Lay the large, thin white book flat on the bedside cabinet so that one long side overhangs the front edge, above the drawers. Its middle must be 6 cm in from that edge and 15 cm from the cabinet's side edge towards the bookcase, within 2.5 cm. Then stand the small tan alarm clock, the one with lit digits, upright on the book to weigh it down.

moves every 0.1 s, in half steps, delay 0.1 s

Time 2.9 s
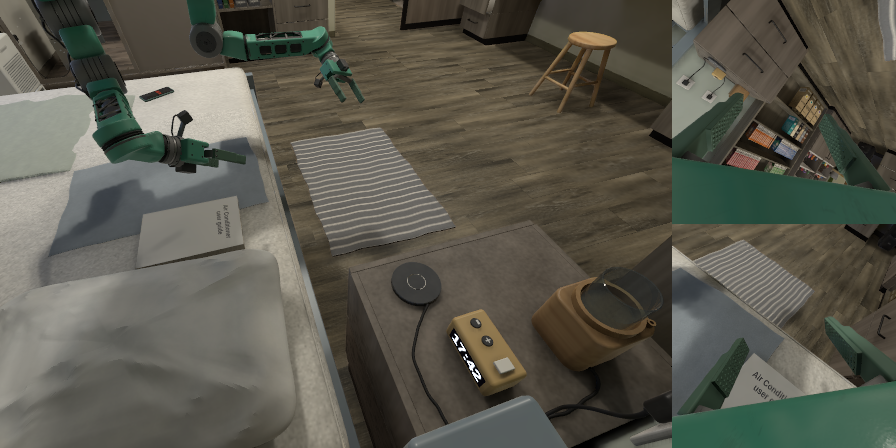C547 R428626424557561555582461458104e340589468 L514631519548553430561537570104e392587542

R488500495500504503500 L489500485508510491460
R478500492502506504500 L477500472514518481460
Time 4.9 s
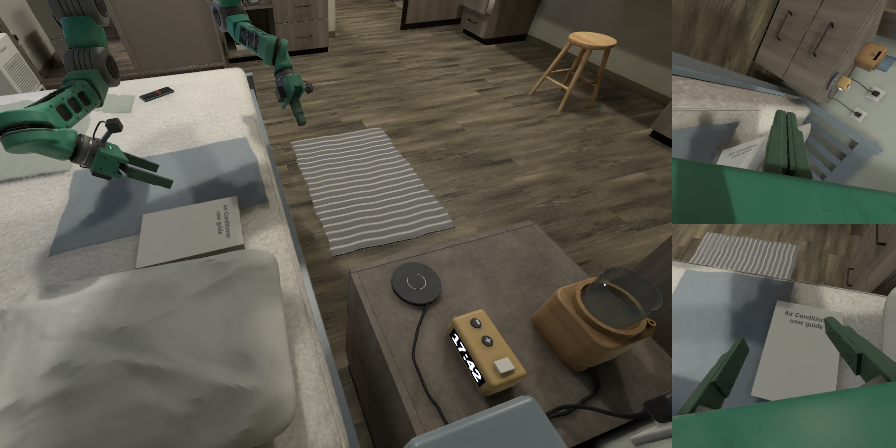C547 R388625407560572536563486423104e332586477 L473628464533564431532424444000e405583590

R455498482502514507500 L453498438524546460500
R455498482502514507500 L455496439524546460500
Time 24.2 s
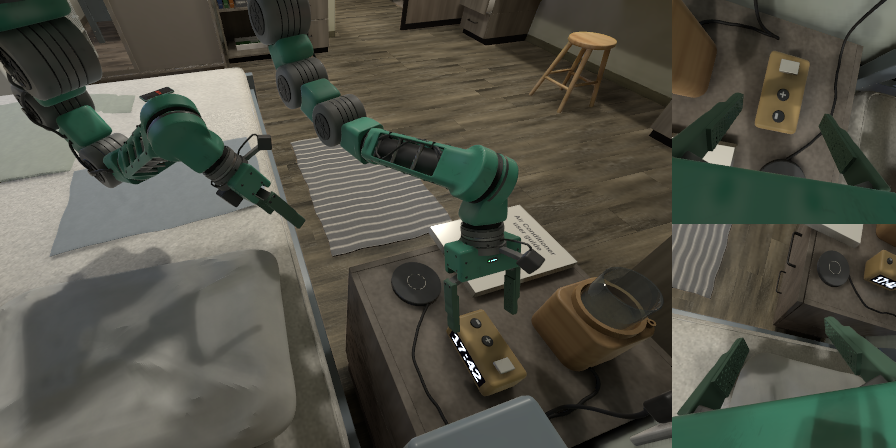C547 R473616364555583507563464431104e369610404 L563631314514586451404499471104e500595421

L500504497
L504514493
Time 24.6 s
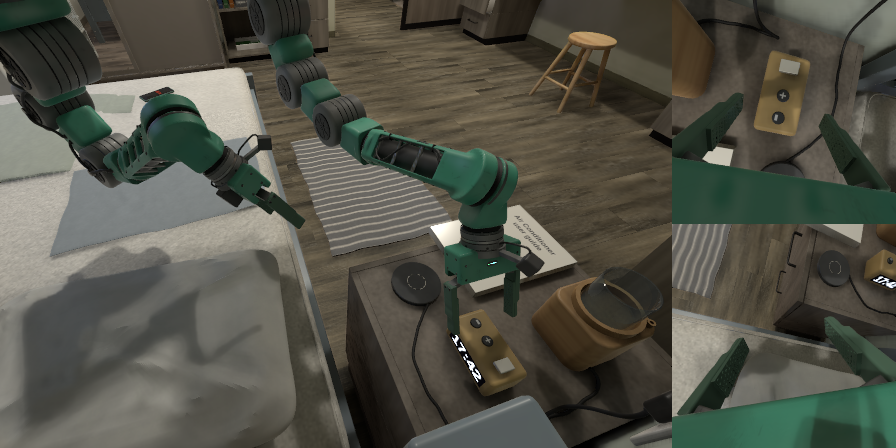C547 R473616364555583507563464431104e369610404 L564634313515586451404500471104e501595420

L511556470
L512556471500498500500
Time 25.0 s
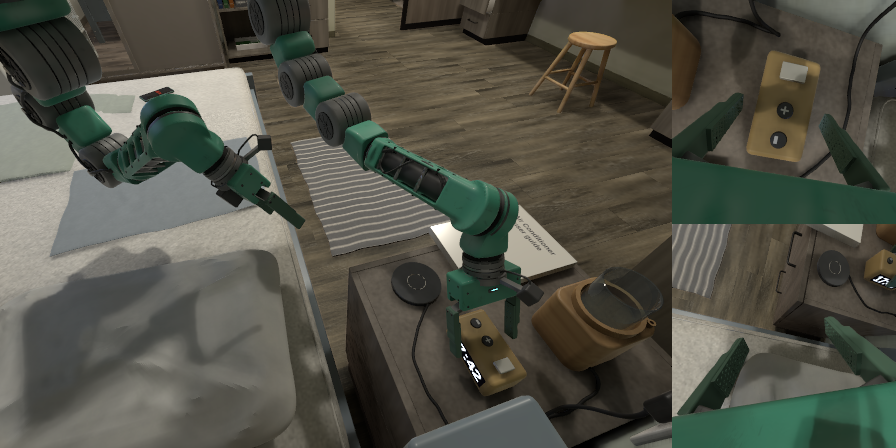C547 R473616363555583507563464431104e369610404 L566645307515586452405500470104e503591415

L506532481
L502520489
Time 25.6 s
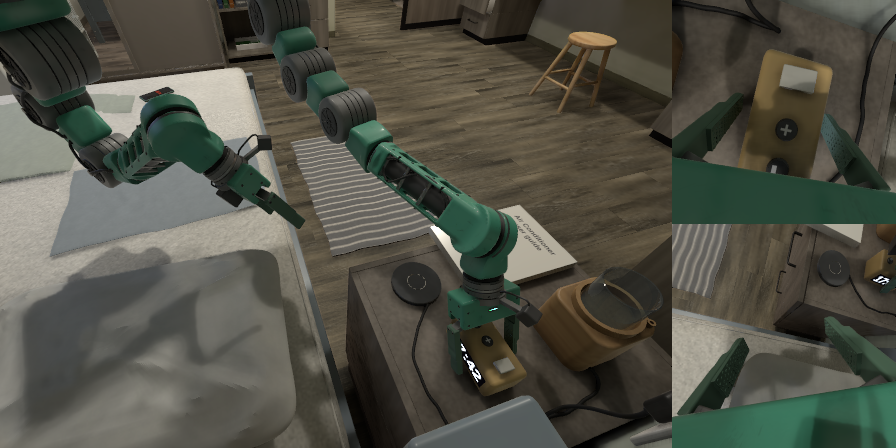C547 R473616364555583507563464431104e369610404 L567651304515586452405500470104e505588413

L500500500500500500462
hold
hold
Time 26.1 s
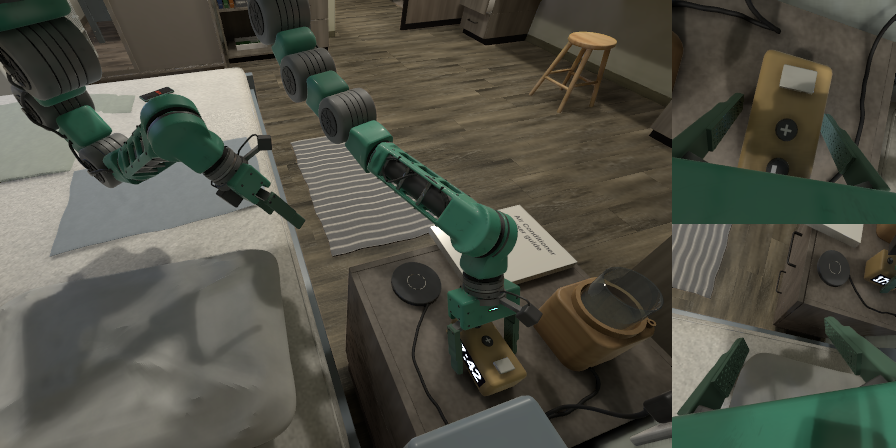C547 R473616363555583507563464431104e369610404 L567651304515586452405500470096e505588413

hold
hold
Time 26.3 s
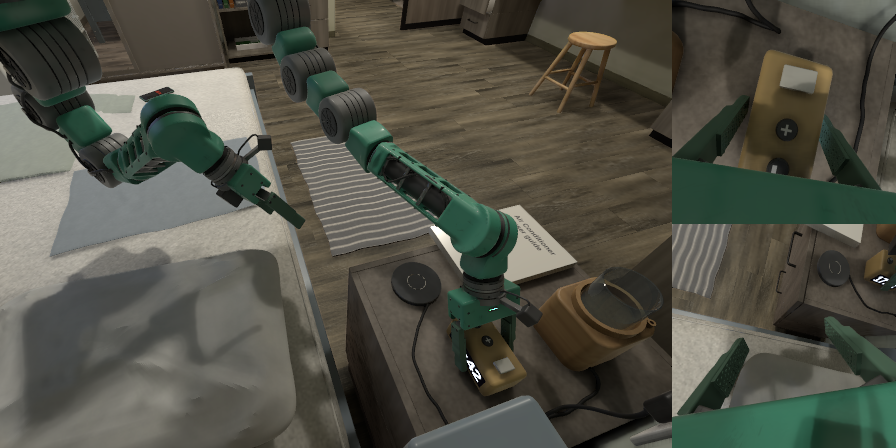C547 R473616364555583507563464431104e369610404 L567651304515586452405500470079e505588413

hold
hold
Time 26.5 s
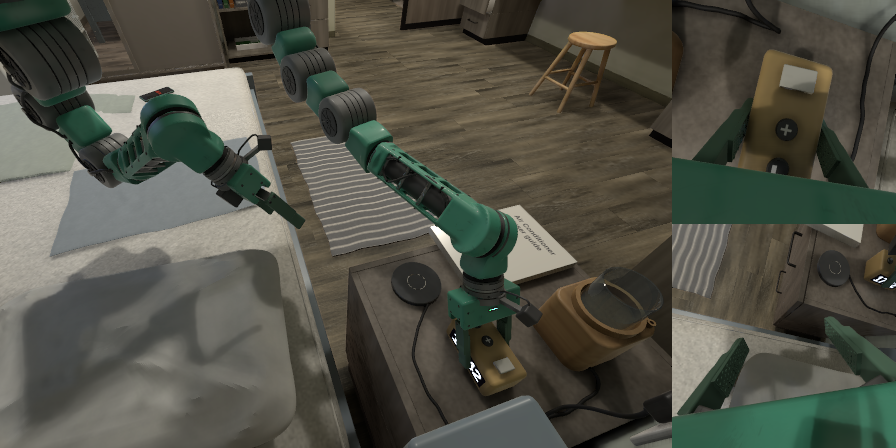C547 R473616364555583507563464431104e369610404 L567651304515586452405500470070e505588413

hold
L500500500500500500495
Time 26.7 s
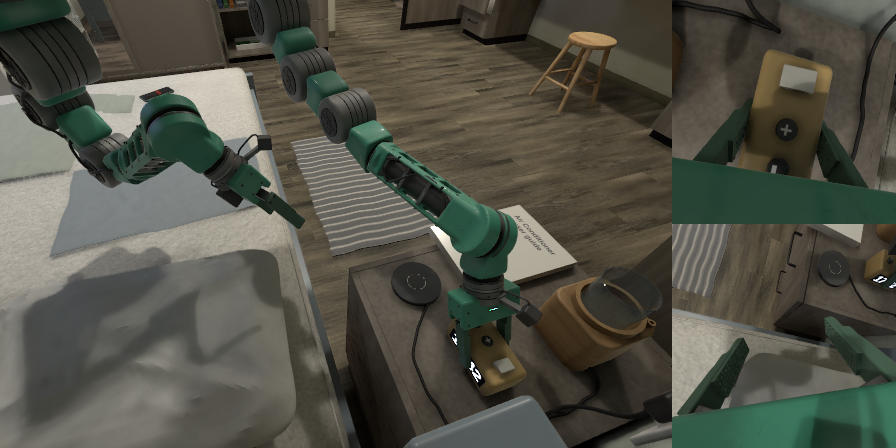C547 R473616364555583507563464431104e369610404 L567651304515586452405500470070e505588413

hold
L499494502
L499486502
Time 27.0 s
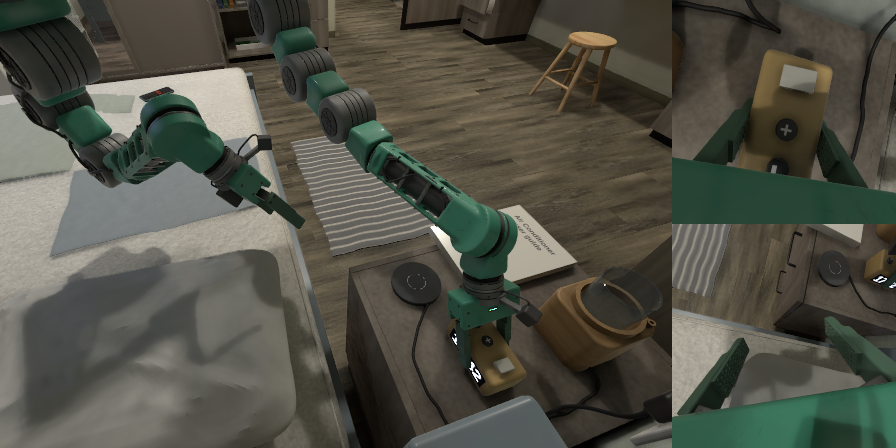C547 R473616363555583507563464431104e369610404 L567651304515586452405500470070e505588413

L499470504
L499454504
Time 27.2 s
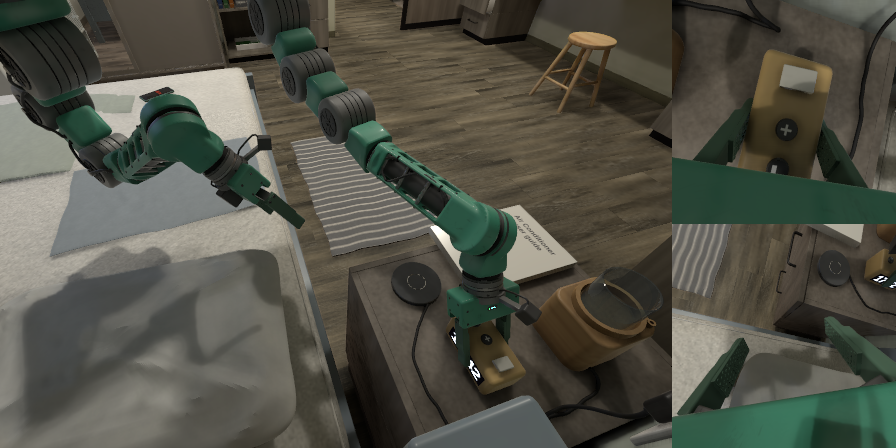C547 R473616364555583507563464431104e369610404 L566648305515586452405500470069e504588413

L499450507
L499460504
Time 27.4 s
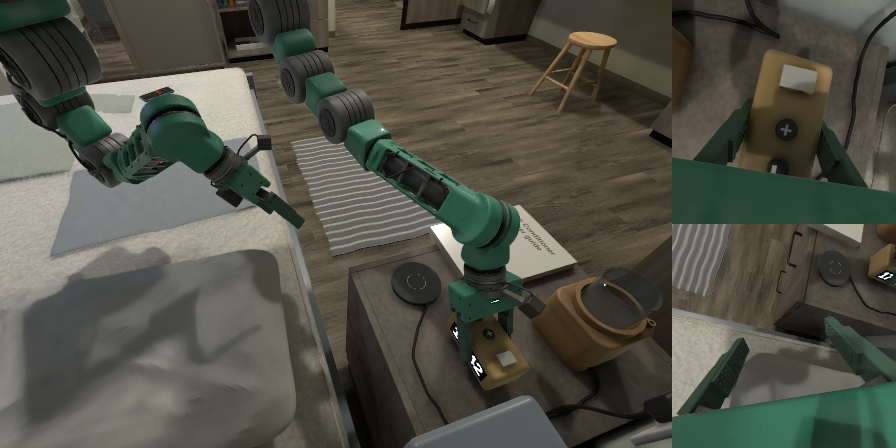C547 R473616364555583507563464431104e369610404 L566643305515586452405500470069e504589414

L500476503
hold
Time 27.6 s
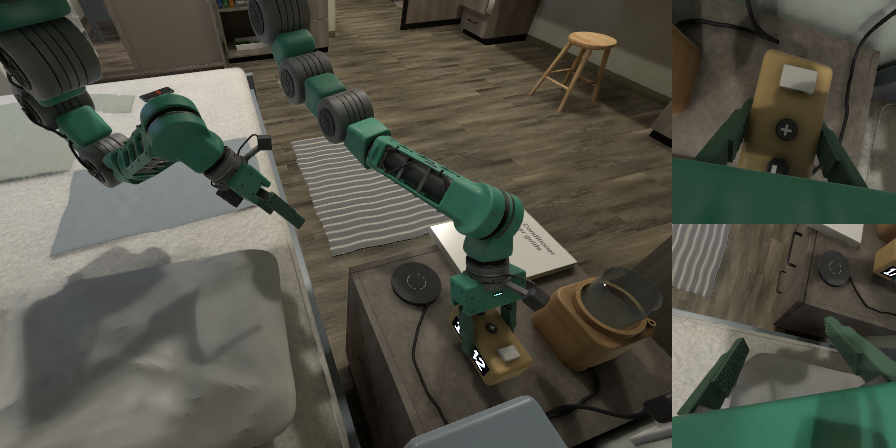C547 R473616364555583507563464431104e369610404 L566641306515586452405500470069e504589415

hold
hold
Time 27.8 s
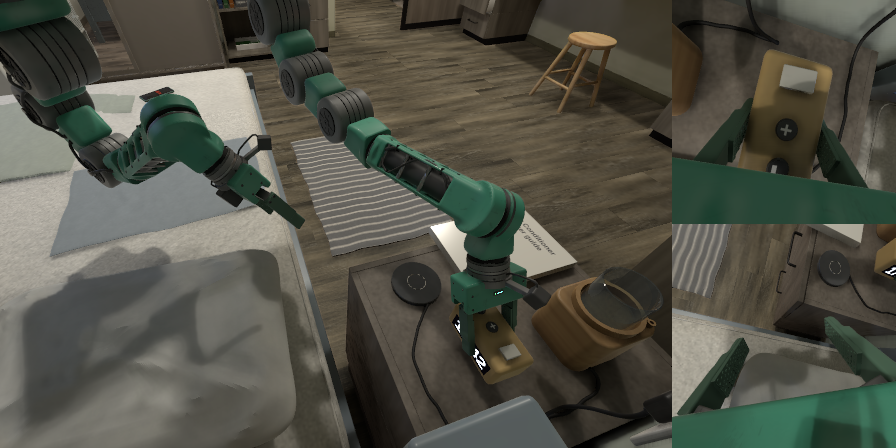C547 R473616364555583507563464431104e369610404 L566641306515586452405500470069e504589415

hold
L501496511
L500494524
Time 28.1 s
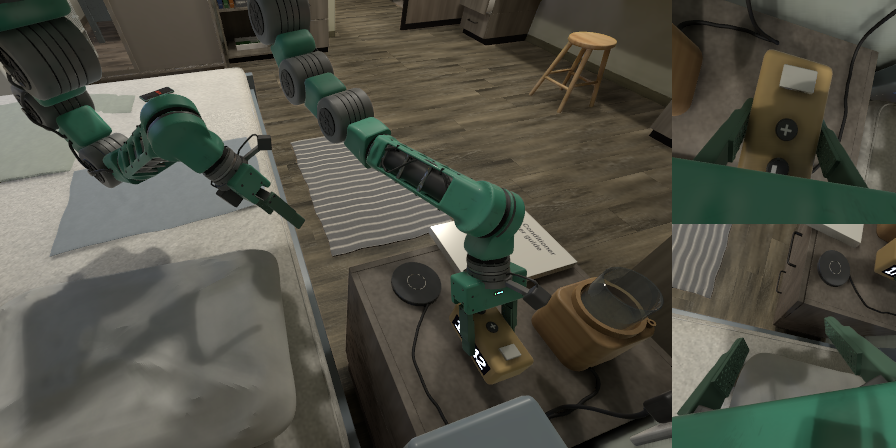C547 R473616364555583507563464431104e369610404 L566641306515586452405500470069e503589415

L500492548
L502490568
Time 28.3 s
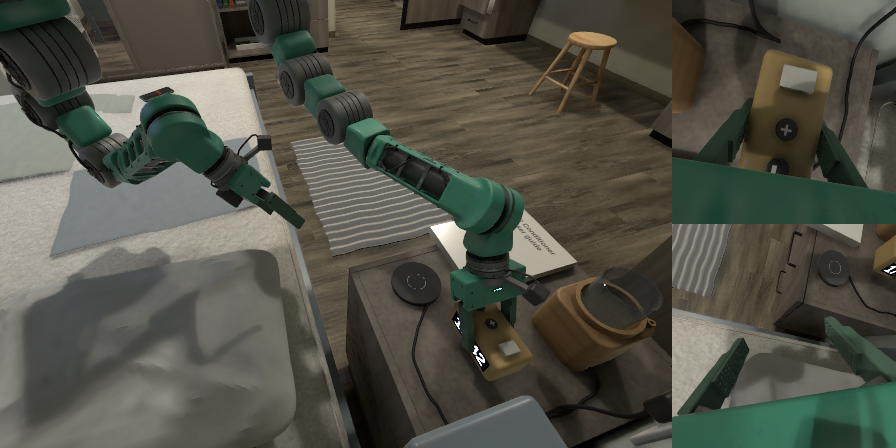C547 R473616363555583507563464431104e369610404 L566640309515586452405500470069e502593418

L503488588
L505486597
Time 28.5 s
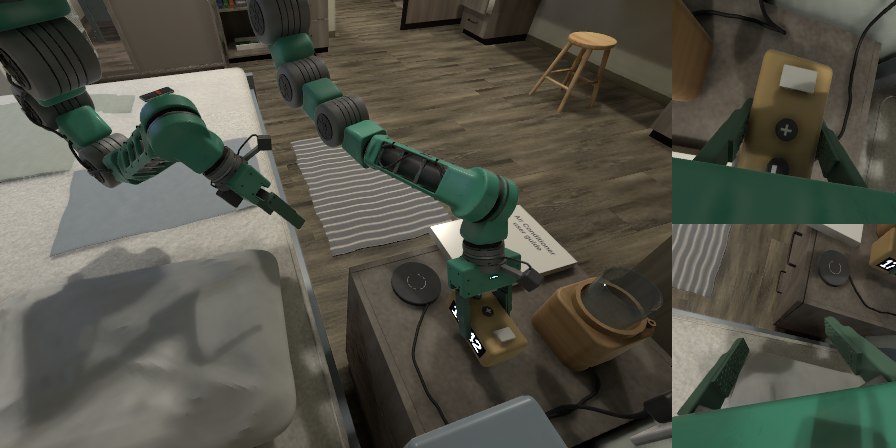C547 R473616363555583507563464431104e369610404 L566639317515586452405500470069e500599425

L514488600
L526492595
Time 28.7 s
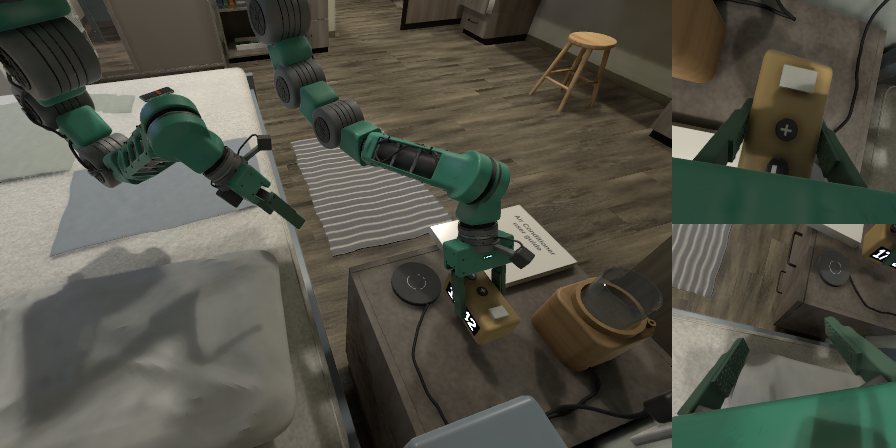C547 R473616364555583507563465431104e369610404 L567638327515586452405500470069e499603431

L543494588
L559498581
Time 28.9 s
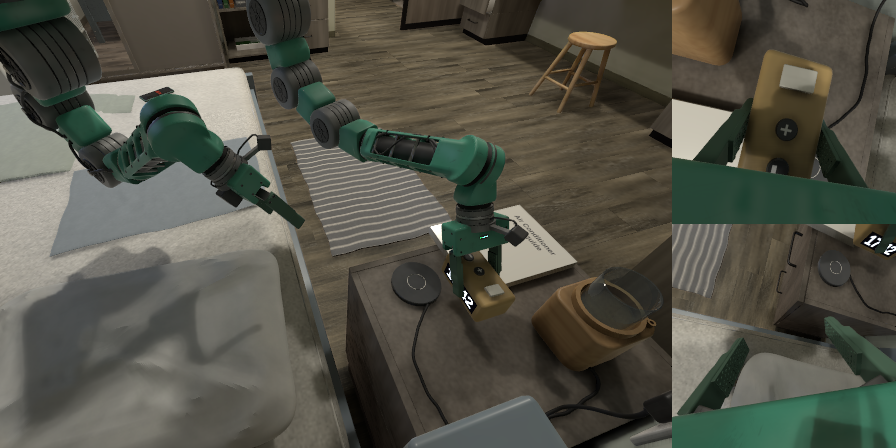C547 R473616364555583507563465431104e369610404 L570637337515586452405500470069e499606436

R501500498 L569500576
L576502574
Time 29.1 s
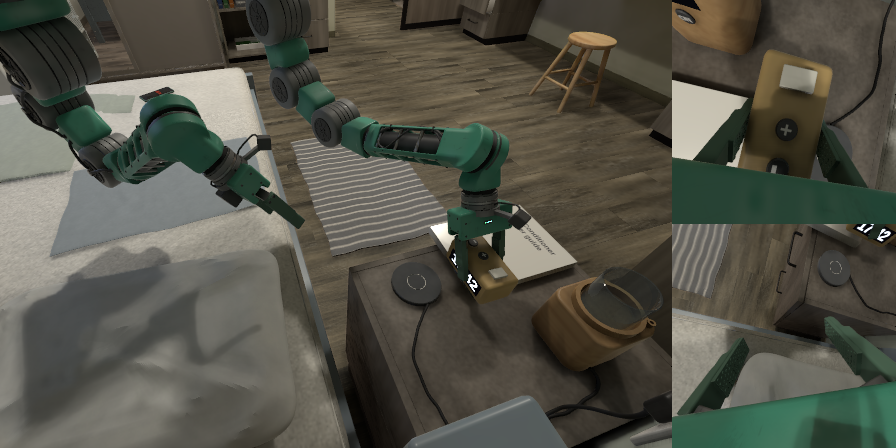C547 R473616364555583507563464431104e369610404 L576637345515586452405500470069e501606439

L574502573
L570504569
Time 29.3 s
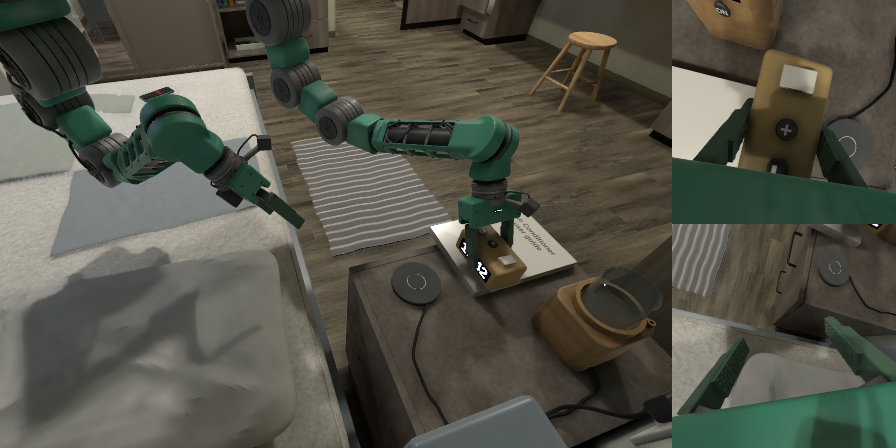C547 R473616363555583507563464431104e369610404 L584638352515586452404500470069e504605442

L559508557
L547512544
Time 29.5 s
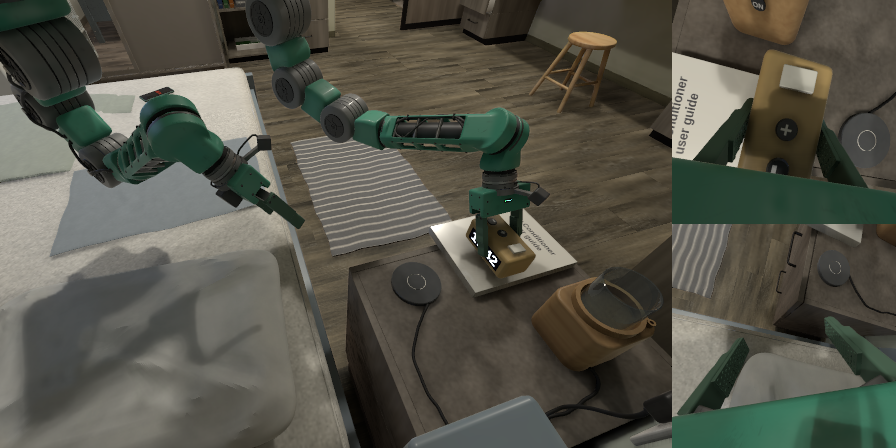C547 R473616364555583507563464431104e369610404 L591638359515586452404500470069e506605443

L530514526
L515520513
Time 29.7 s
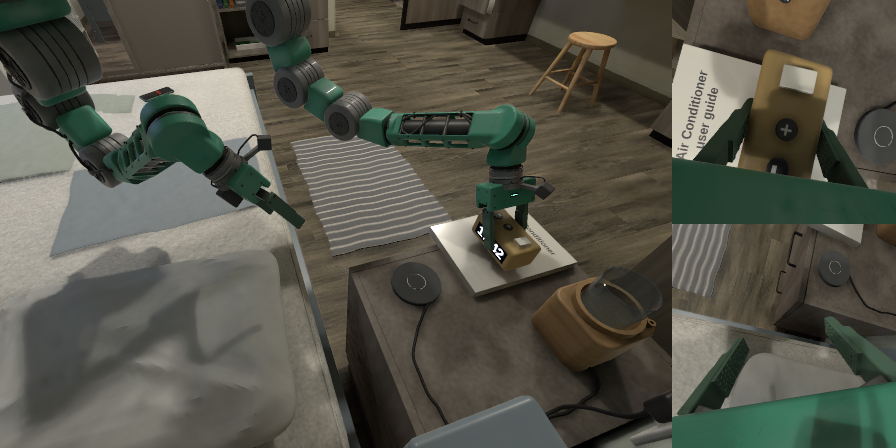C547 R473616364555583507563464431104e369610404 L595640363515586452404500470069e508605444

L503522505
L500518503
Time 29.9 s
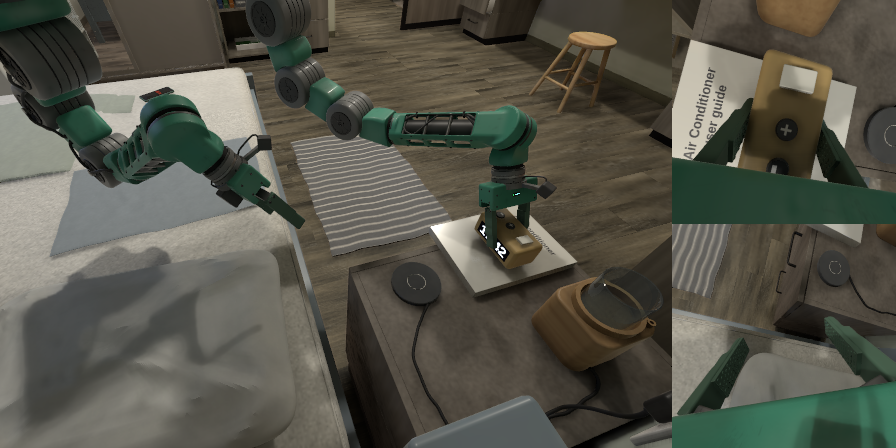C547 R473616364555583507563464431104e369610404 L596642364515586452405500470069e508605445

L500512500
L501506498
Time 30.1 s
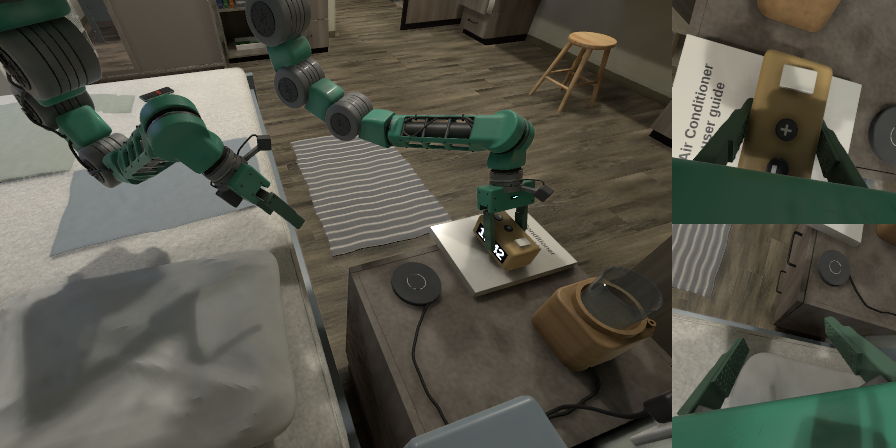C547 R473616364555583507563464431104e369610404 L596644365515586452405500470069e508606445

hold
hold
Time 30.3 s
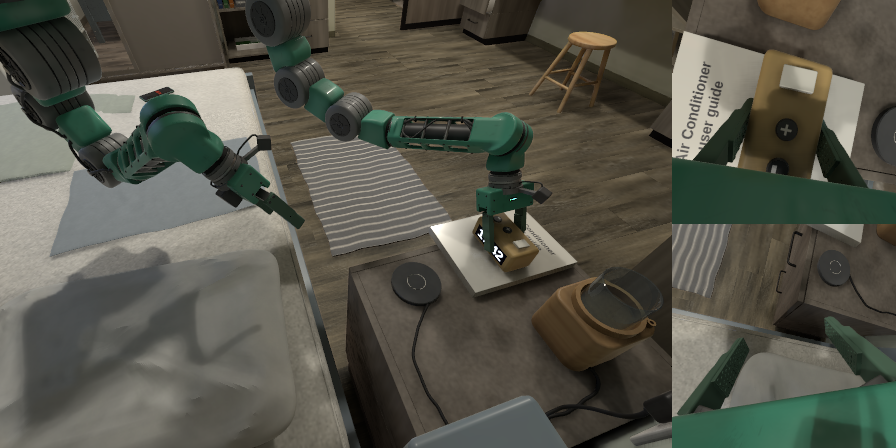C547 R473616364555583507563464431104e369610404 L596645365515586452405500470069e508606445

L500498500
hold
hold
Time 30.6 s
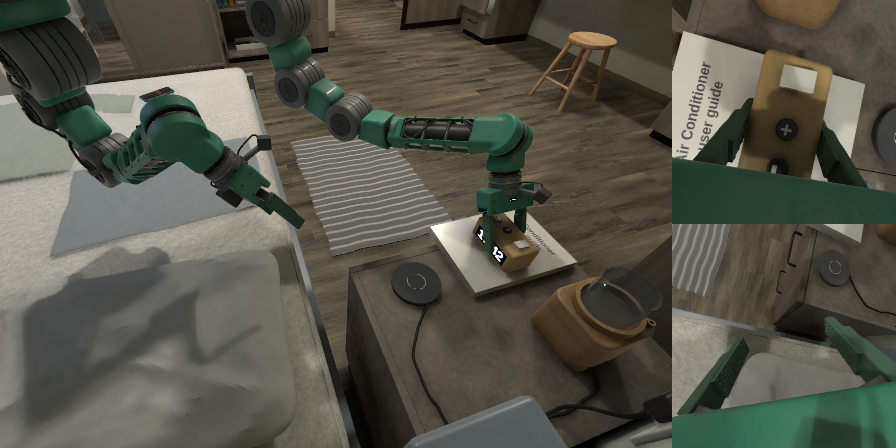C547 R473616364555583507563464431104e369610404 L596645365515586452405500470069e508606445

L501500498500500500518
hold
hold
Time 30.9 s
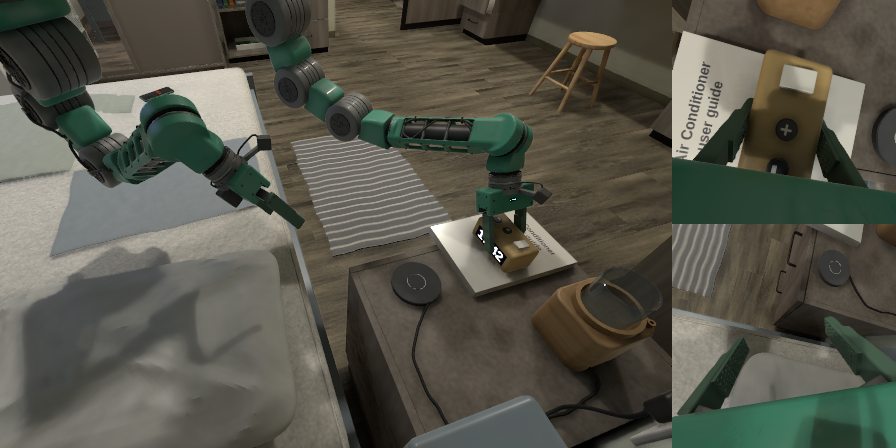C547 R473616364555583507563464431104e369610404 L596645364515586452405500470069e508606445

hold
hold
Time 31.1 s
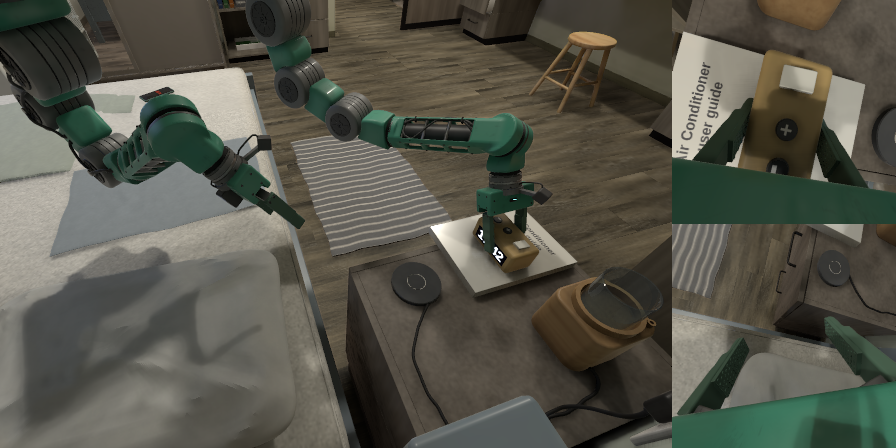C547 R473616363555583507563464431104e369610404 L596645364515586452405500470076e508606445

hold
hold
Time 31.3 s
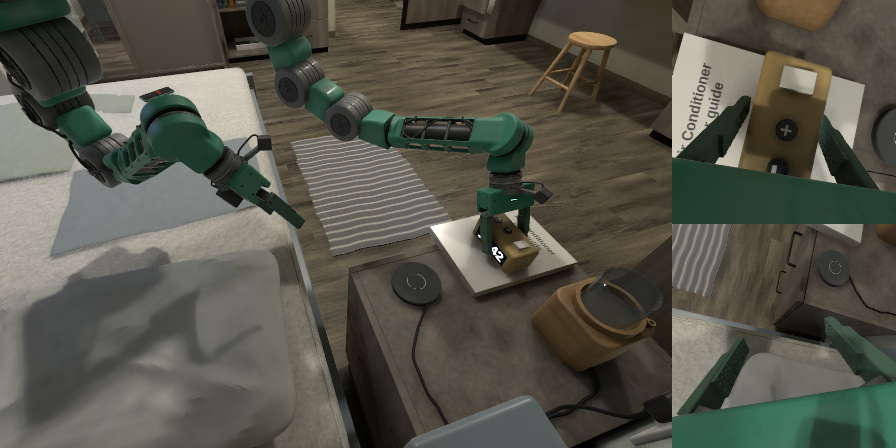C547 R473616363555583507563464431104e369610404 L596645364515586452405500470088e508606445

hold
L499494504500500500516
L498484509
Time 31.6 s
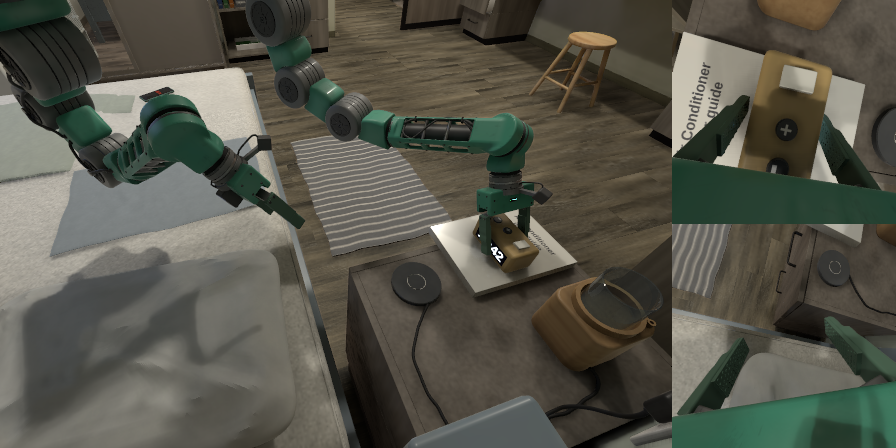C547 R473616363555583507563464431104e369610404 L596645364515586452405500470088e507606445

L495468514
L493452523
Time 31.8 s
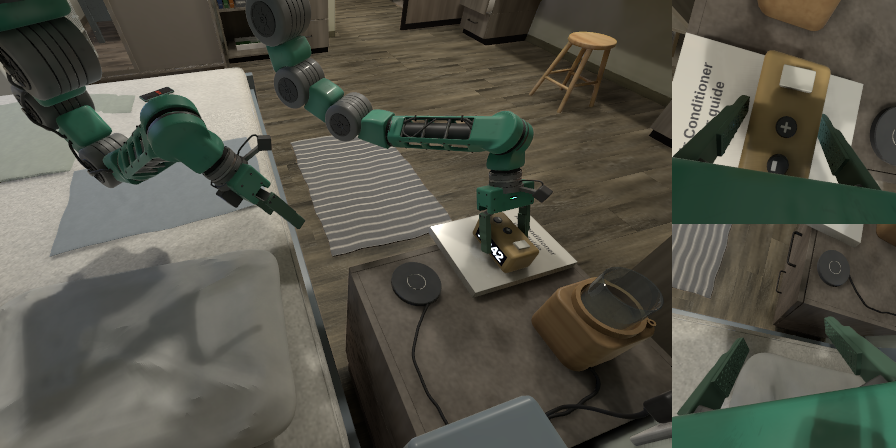C547 R473616363555583507563464431104e369610404 L596643365515586452405500470088e507606446

L491430532
L490416539
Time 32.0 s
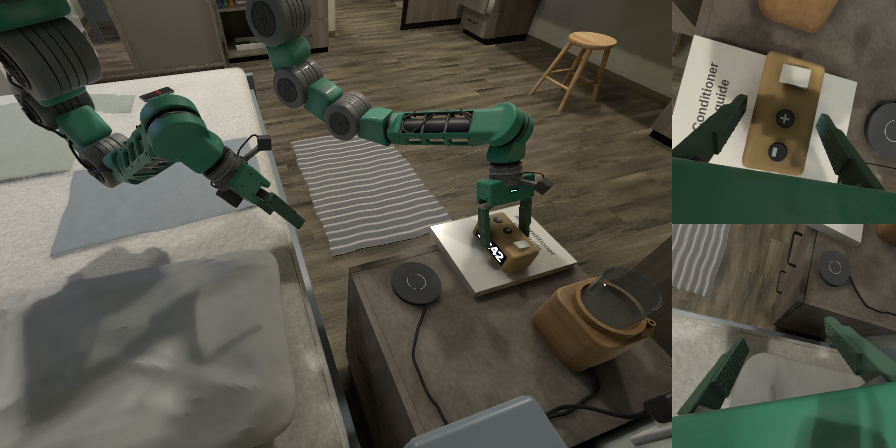C547 R473616363555583507563464431104e369610404 L595637368515586452405500470102e506605447

L490414539
L488422535
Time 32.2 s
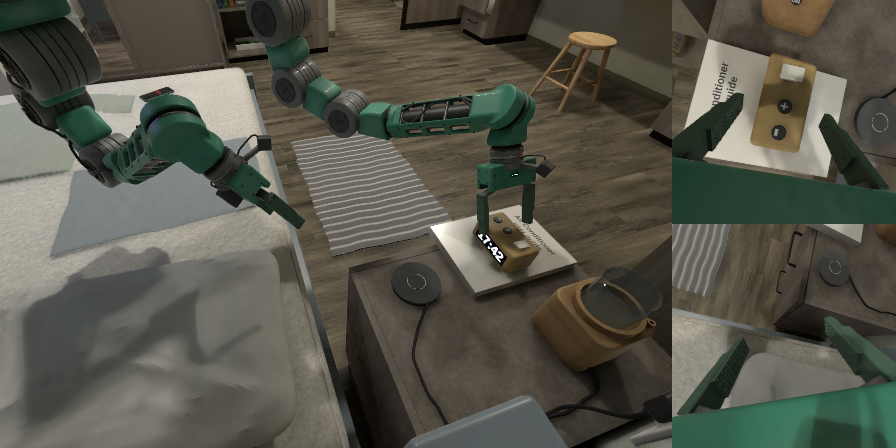C547 R473616363555583507563464431104e369610404 L594628372516586452405500470104e506603448

L489440528
L494458519
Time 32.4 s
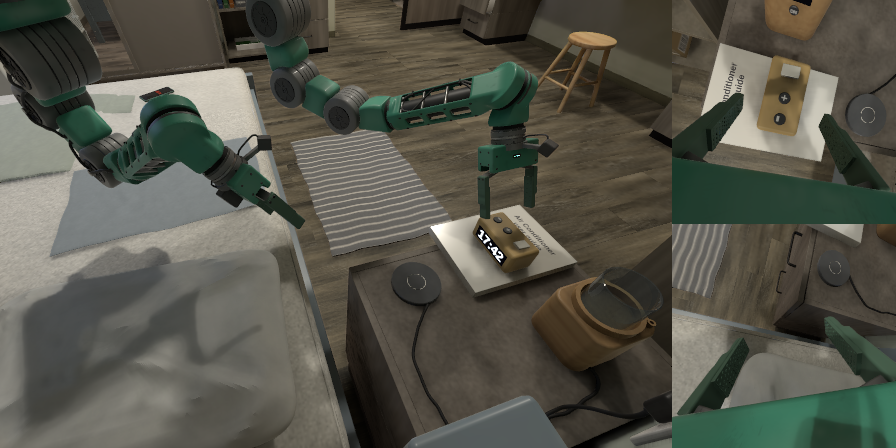C547 R473616363555583507563464431104e369610404 L592621376516586452405500470104e506602449

L496478510
hold
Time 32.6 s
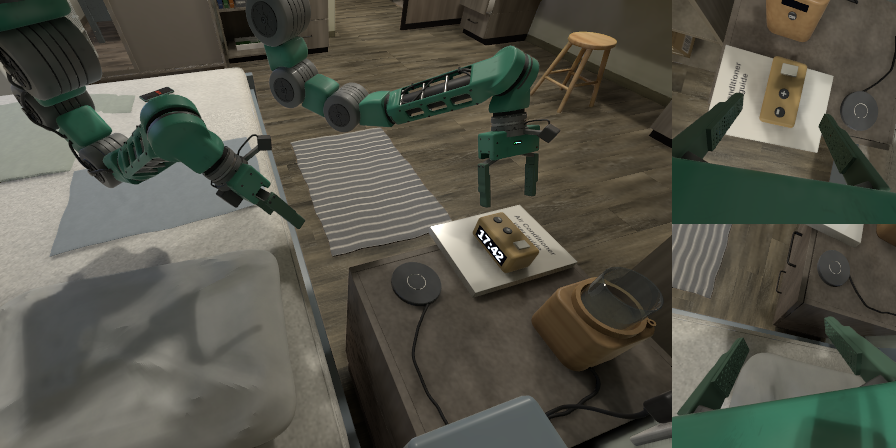C547 R473616363555583507563464431104e369610404 L592617377515586452405500470104e506601449

hold
hold
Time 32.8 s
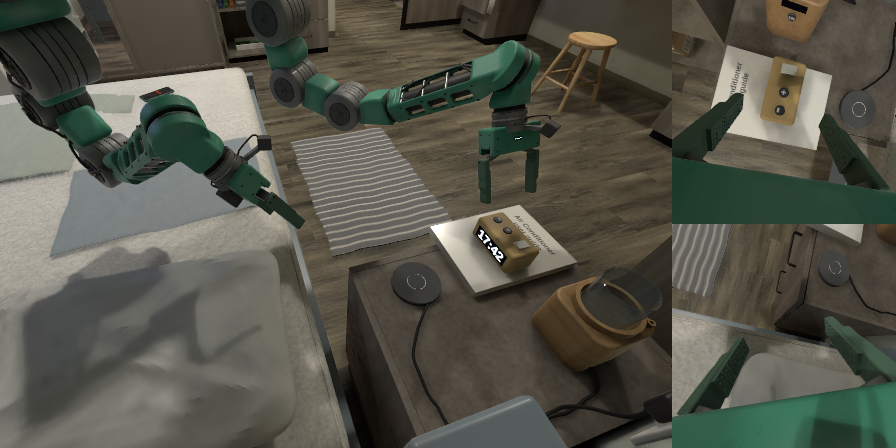C547 R473616363555583507563464431104e369610404 L592616378515586452405500470104e506601449

hold
hold
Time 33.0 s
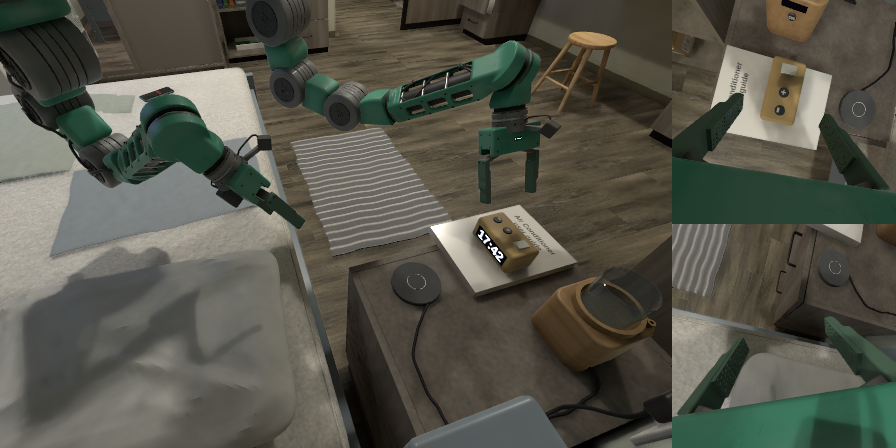C547 R473616363555583507563464431104e369610404 L592616378515586452405500470104e506601449

hold
hold
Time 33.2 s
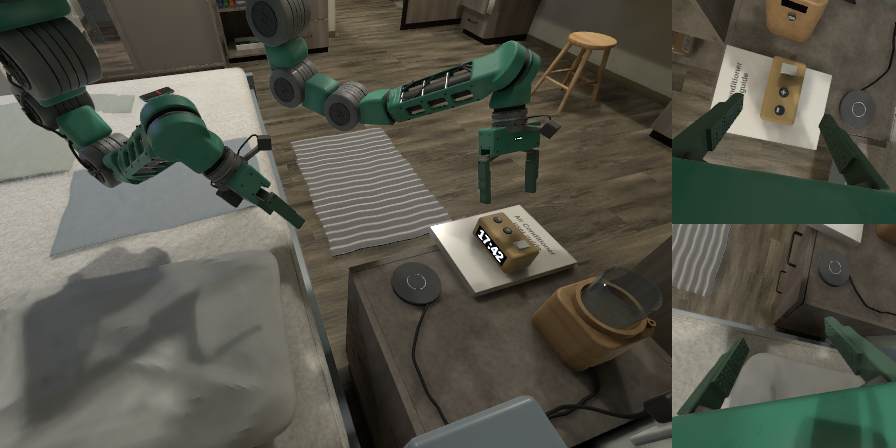C547 R473616363555583507563464431104e369610404 L592616378515586452405500470104e506601449

hold
hold
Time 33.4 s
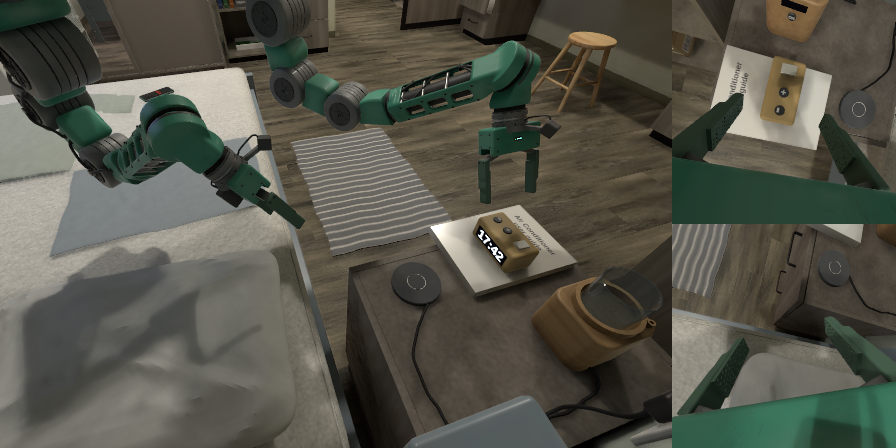C547 R473616363555583507563464431104e369610404 L592616378515586452405500470104e506601449

hold
hold
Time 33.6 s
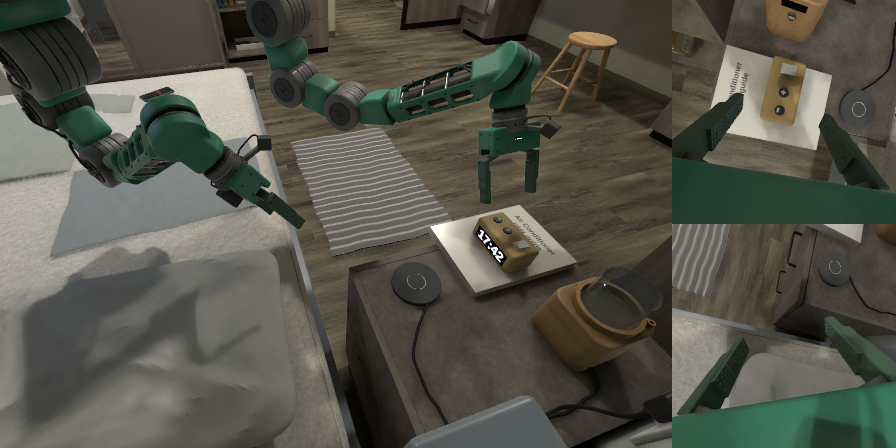C547 R473616363555583507563464431104e369610404 L592616378515586452405500470104e506601449

done
